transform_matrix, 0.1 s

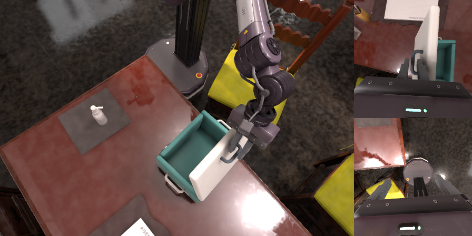R 372 57 369, 0 0 -100, 0 -100 0, 110. L 449 774 379, 43 23 -87, 12 -97 -20, 19. Camera 684 770 997, -26 -26 -93, -77 64 3
right matrix: 1.000 0.000 -0.002 0.372 0.000 -1.000 -0.003 0.057 -0.002 0.003 -1.000 0.369; gripper: 0.110
left matrix: 0.895 0.117 0.430 0.449 0.014 -0.972 0.235 0.774 0.445 -0.204 -0.872 0.379; gripper: 0.019

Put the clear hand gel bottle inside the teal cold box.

right matrix: 1.000 0.000 -0.001 0.372 0.000 -1.000 -0.001 0.057 -0.001 0.001 -1.000 0.369
left matrix: 0.897 0.124 0.425 0.449 0.006 -0.963 0.269 0.757 0.442 -0.239 -0.865 0.410
